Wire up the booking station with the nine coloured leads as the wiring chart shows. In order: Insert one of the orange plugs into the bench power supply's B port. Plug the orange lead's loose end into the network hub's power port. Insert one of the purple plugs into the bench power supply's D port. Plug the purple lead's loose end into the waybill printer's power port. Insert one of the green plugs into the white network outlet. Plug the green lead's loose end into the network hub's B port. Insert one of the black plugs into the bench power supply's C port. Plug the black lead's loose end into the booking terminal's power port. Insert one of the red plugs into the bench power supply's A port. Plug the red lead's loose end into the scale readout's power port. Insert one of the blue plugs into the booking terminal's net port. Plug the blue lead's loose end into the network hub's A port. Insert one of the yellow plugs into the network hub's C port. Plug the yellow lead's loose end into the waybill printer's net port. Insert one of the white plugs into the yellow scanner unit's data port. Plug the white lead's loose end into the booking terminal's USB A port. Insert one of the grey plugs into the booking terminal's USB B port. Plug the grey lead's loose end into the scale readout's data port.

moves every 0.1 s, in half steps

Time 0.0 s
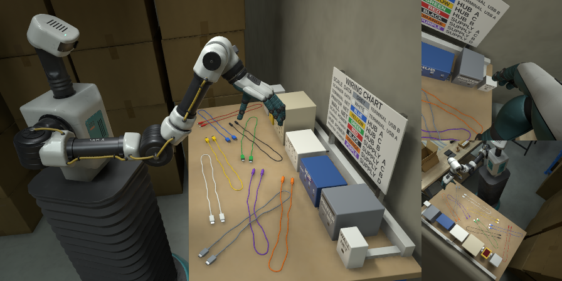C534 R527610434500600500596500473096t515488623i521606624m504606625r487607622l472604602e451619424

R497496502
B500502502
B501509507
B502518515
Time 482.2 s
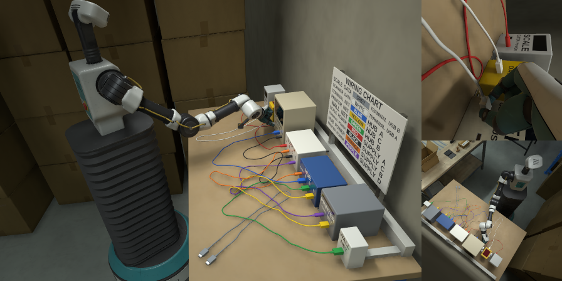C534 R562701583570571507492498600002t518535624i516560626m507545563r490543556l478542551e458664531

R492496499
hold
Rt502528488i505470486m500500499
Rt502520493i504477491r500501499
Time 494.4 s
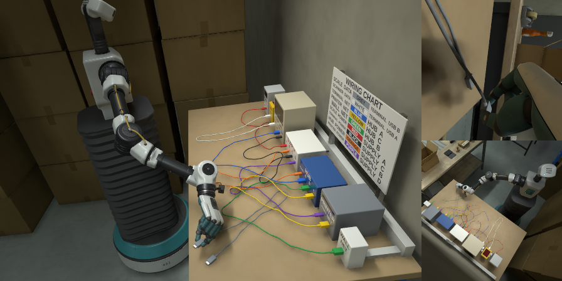C534 R475695400444561444569497428003t515533624i516558626m506544563r490542557l478541551e412638472

R496386521454506529500t504529487i506470485r500502499
R495388519452508530500
R495392519451510531500
R494394518450512530500t504529488
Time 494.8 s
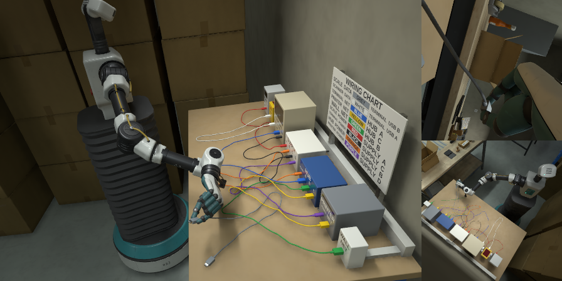C534 R474675403434533433568488427004t515533624i516558626m506545562r490543556l478542551e414640474

R494404518454514529500
R494414515458512528500
R496432511467510523500
R496450508475508517500
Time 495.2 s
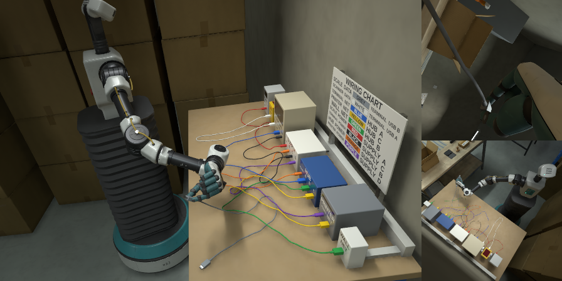C534 R474654405425497434565478427004t515533624i516558626m506545562r490543556l478542551e419645478

R495470507t503526490i505473487
Rt502518494i503481492
R498494504498500501500t501514496i502485495
Rt502514496
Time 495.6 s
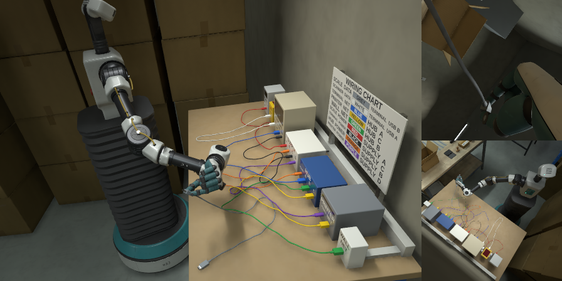C534 R473651406424490436564476427004t515532624i516558626m506545562r490543556l478542551e420646479

hold
hold
hold
hold
R496496501
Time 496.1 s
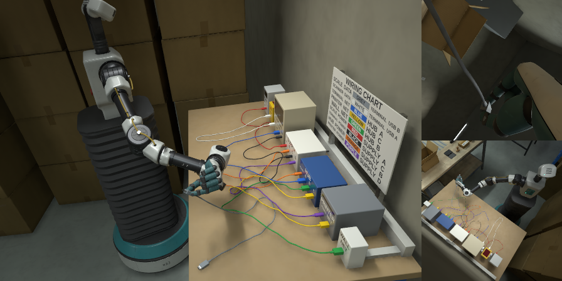C534 R474651406424490436564476427005t515532624i516558626m506545562r490543556l478542551e420646479

hold
hold
hold
R498476514494502502500
R500456526488506504500
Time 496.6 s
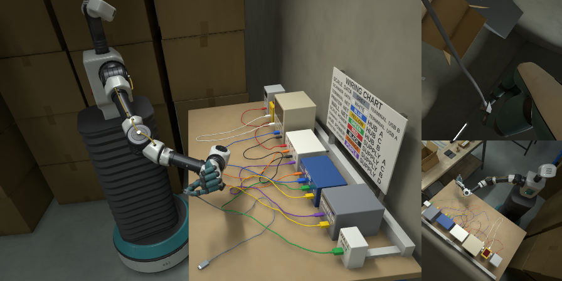C534 R473651406424490436564476427005t515532624i516558626m506545562r490543556l478542551e420646479

R503432539484508505500
R504418547481512508500
R505404555477514510500
R505398557476516511500t502518494i503482493
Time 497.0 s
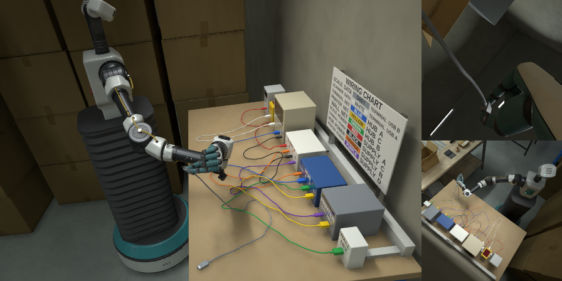C534 R475635415420477444560470426005t515532624i516558626m506545562r490543556l478542551e422644479

R504396560474518513500t503521493i504480492
R506396562474518513500t503524491i505477490
R505398565476516511500t503527490i504474488
R508400571477514510500t504529488i505472486
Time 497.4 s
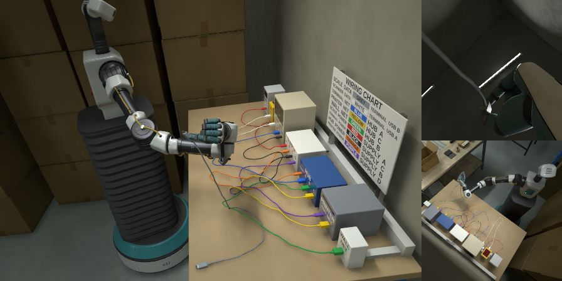C534 R476614428417462459554462425004t515532624i516558626m506545562r490543556l478542551e427641480

R508406578481514508500t504530487i506471485
R510414587484512505500
R512424595488508502500
R514432601492504499500
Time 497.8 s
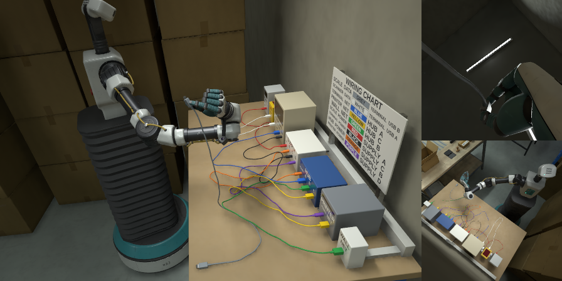C534 R479596445416455470550456426004t515533624i516558626m506545562r490543556l478542551e432640483

R516438607495502497500
R517446612498498494500
R518456616501494492500
R518464619504492492500
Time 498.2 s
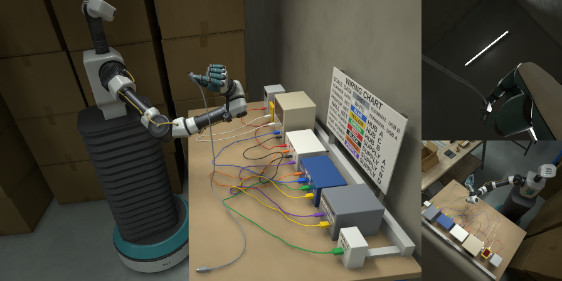C534 R483586467414459469549453427004t515533624i516558626m506545562r490543556l478542551e442644495

R519468620505492491500
R519468620504492489500
R519468620504490489500
R518470619504490489500
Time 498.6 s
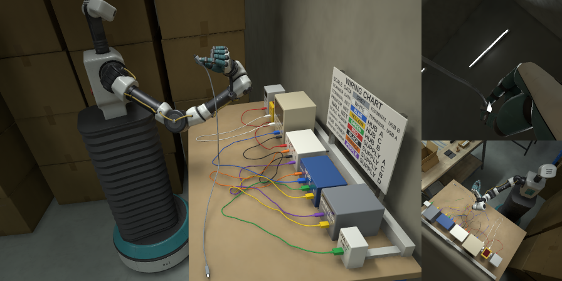C534 R486581488413466464550452428004t515533624i516558626m506545562r490543556l478542551e454647515

R518470619506490488500
R518470619506490488500
R516470610505492491500
R514474598504492492500
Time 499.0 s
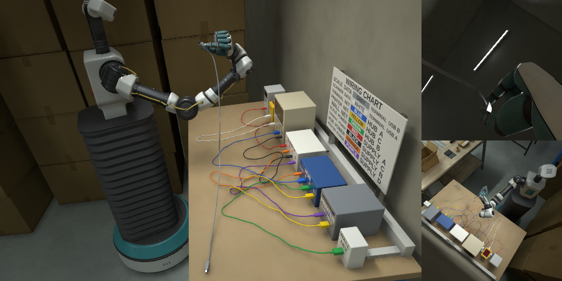C534 R491575514414475456551451429004t515533624i516558626m506545562r490543556l478542551e462643538

R510480577502494493500
R505486555503496495500t503526490i505473488
R501490527502498496500t503522492i504477490
R499494511t502515495i502484494
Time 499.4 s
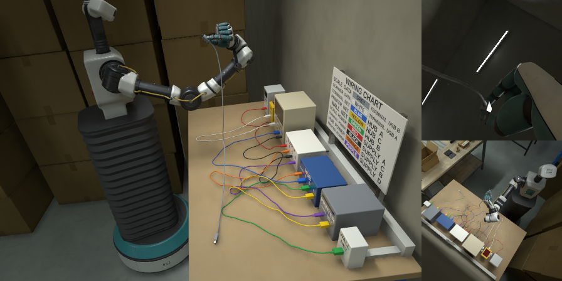C534 R493572526415480452551450430004t515533624i517558626m506545562r490543556l478542551e464639549

Rt502514496i501485495
hold
hold
hold
